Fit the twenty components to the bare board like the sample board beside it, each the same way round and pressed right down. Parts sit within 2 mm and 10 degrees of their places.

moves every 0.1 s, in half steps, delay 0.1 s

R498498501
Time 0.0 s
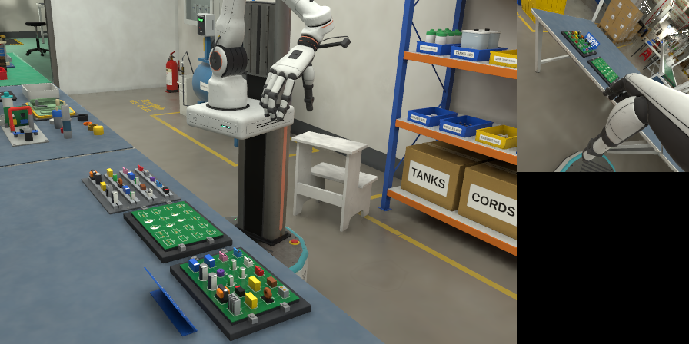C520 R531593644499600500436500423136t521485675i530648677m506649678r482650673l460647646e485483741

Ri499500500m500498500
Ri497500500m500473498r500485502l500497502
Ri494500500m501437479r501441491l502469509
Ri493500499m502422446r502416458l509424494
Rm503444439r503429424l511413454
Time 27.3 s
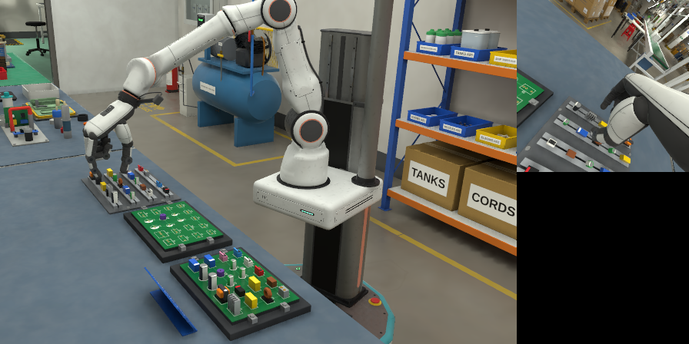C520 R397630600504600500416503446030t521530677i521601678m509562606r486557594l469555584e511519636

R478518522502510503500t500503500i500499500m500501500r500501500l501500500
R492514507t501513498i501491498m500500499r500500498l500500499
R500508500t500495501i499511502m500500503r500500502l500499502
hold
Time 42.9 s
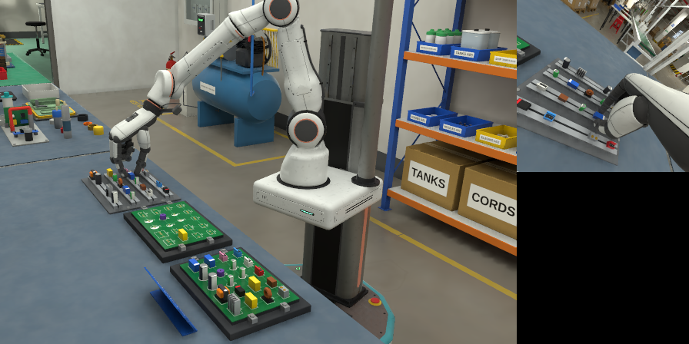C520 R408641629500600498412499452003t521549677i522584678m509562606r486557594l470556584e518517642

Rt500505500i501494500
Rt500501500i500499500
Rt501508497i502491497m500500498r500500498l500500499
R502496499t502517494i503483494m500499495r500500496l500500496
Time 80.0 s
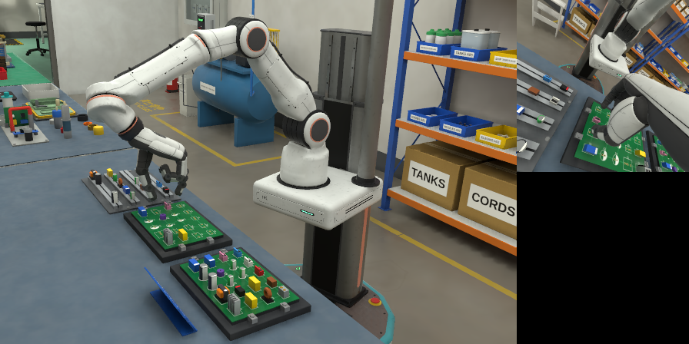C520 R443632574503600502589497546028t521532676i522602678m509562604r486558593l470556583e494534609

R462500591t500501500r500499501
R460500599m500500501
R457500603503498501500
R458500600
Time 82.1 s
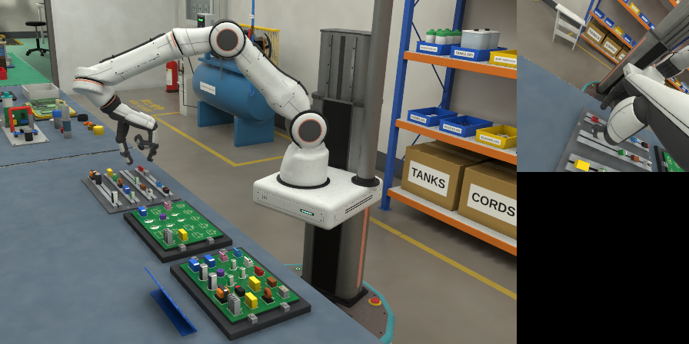C520 R411635646503600503588497547026t521534676i521600678m509562605r486557594l470555585e480539634

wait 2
R503512501500498500500t500502500i500497500
R503524501t500504500i500495500
R502528499i500495500
R502522499t500504500i500495500
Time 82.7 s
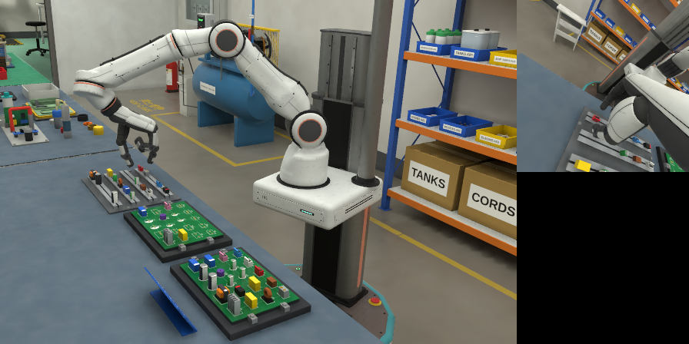C520 R411639646503600503588496548022t521536676i522597678m509562605r486557594l470555585e479540634

R503512501t500503500i500495500
Rt500503500i500494500
Rt500503500i500494500
Rt500504500i500494500
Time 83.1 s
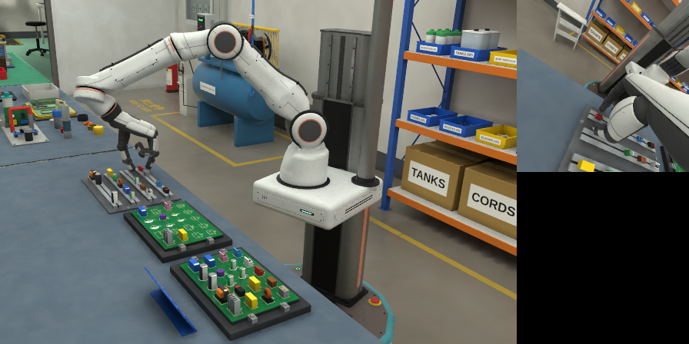C520 R411642646503600503588496548015t522540676i522591678m509562605r486557594l470555585e478540634

R502498499t500504500i500494500
Rt500504500i501494500
R503498501t500504500i501494500
Rt500504500i501494500
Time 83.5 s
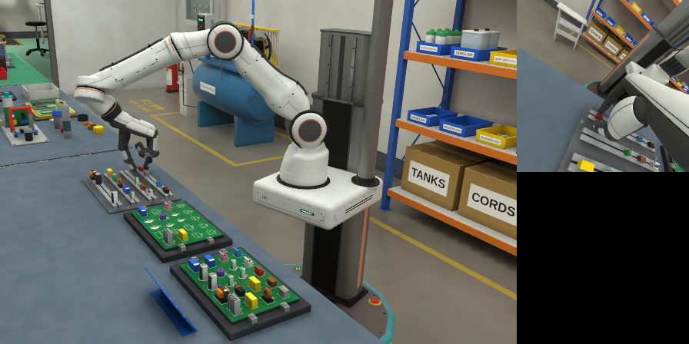C520 R411641646503600503588496548007t522545676i523584679m509562605r486557594l470555585e478540634

Rt499504500i500494500
R503498501t499504500i500494500
Rt500504500i500499499
Rt500502499i501495498
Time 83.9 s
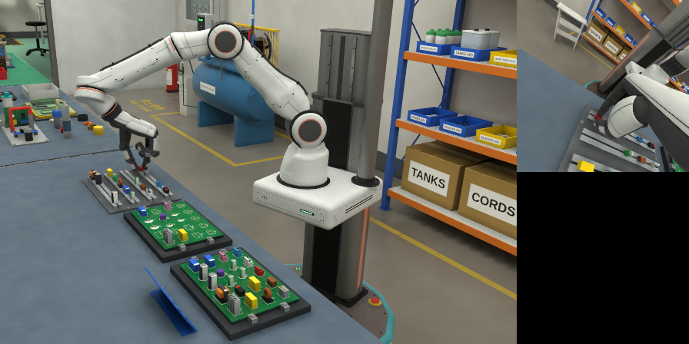C520 R411641646503600503588496548001t521548677i523579679m509562605r486557594l470555585e479540634

Rt501508497i502488496m500500497r500501497l500501498
Rt502514495i503482494m500499495r500500496l501500496
Rt502517495i503481493r500500496l501501496
Ri503481493m500500495r500500496l501501496
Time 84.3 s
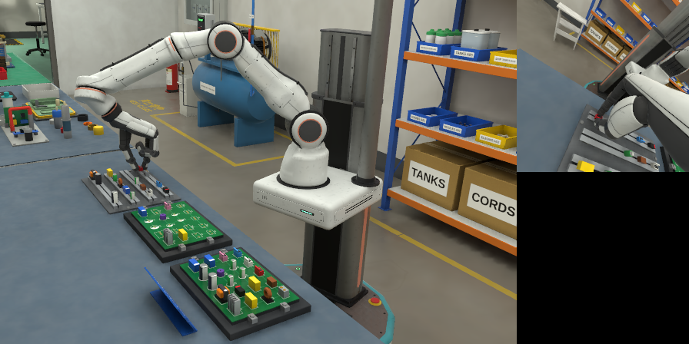C520 R411642646503600503588496548000t521550676i523577679m509562602r486557591l470555582e479540634

Rm500500495r500500496l501501496
Rr500500496
Rm500500496r500501496l500501497
R502496499m500500496r499501496l500501497
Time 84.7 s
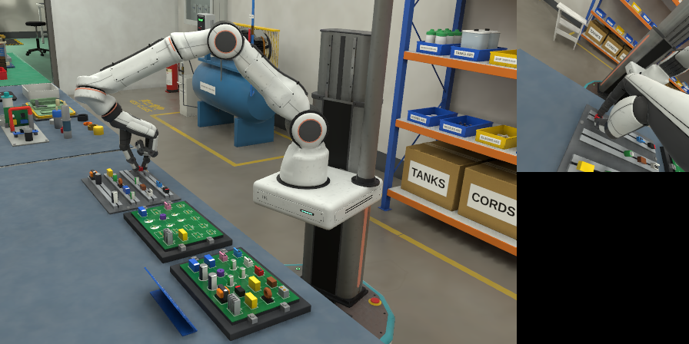C520 R411641646503600503588496548000t521550676i523577679m509561596r486557586l471557578e479540634

R502492499
R504482495m500500496r499501496l500501497
R509468488
R518464471m500501497l500501498
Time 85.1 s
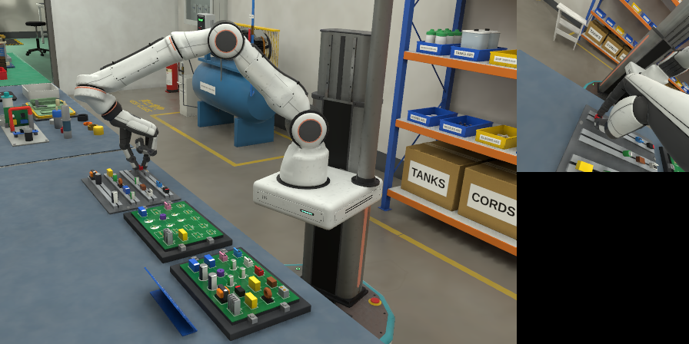C520 R411639646503600503587496548000t521549676i523577678m509562592r486558582l469558574e480538634

R531474453m500502498r500502498
R540486433
R550494419500502500500
R554498412
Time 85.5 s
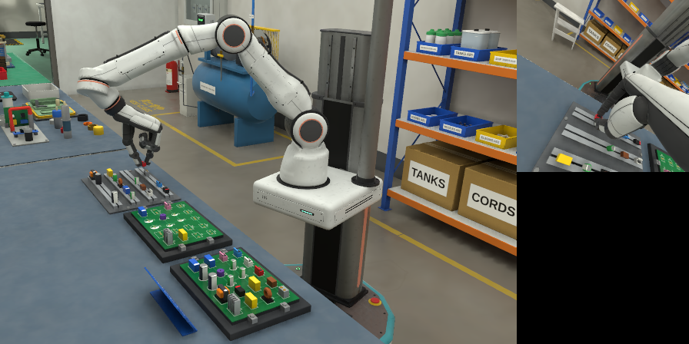C520 R418634634502600503588497548000t521549676i523577678m509564589r486560580l469559573e487533629

R555498411
R555498411
R557498410
R555500411
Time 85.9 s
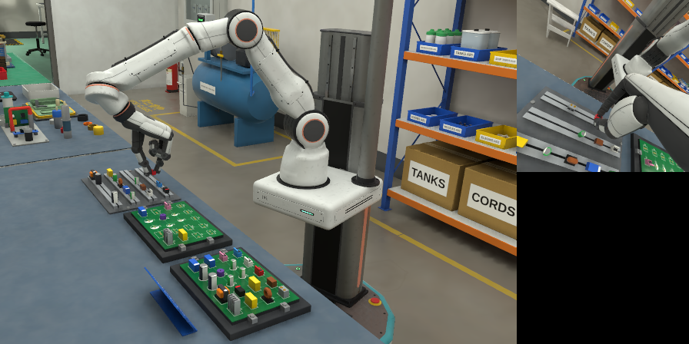C520 R430634615501600504588497548000t521549676i523577678m509564589r486560580l469559573e493530623

R554498409
R554500409499502498500
R554500409
R554498412496502498500
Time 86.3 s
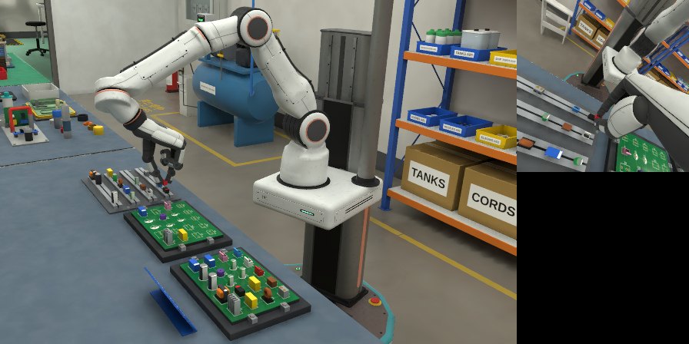C520 R442634595502600504588497547000t521549676i523577678m509564589r486560580l469559573e498529616

R554498412
R554498409
R554498412
R554498412497502499500
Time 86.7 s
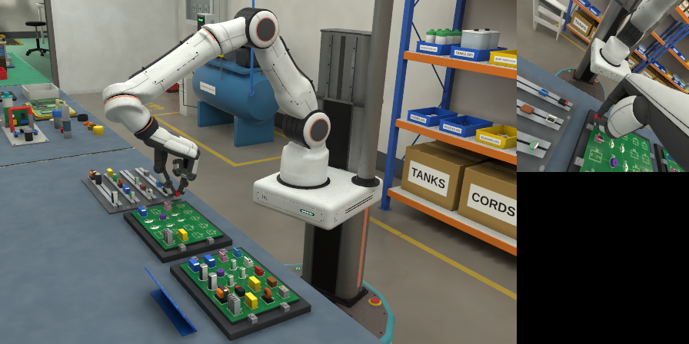C520 R454634575502600504588496547000t521549676i523577678m509564589r486560580l469559573e501529609

R549500417
R543504430
R530506448
R519508469
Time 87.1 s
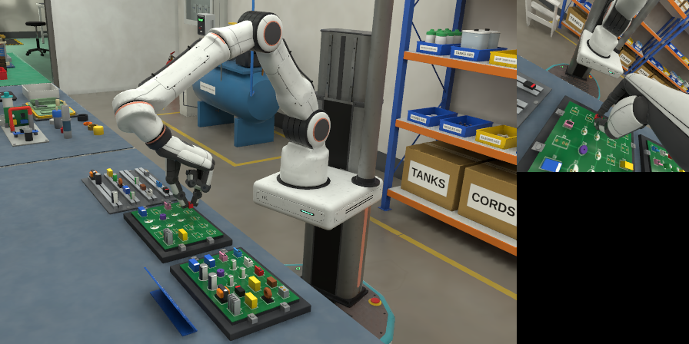C520 R464635559502600504589496546000t521549676i523577678m509564589r486560580l469559573e503531603

R508506486
R502504496
R500502500
hold
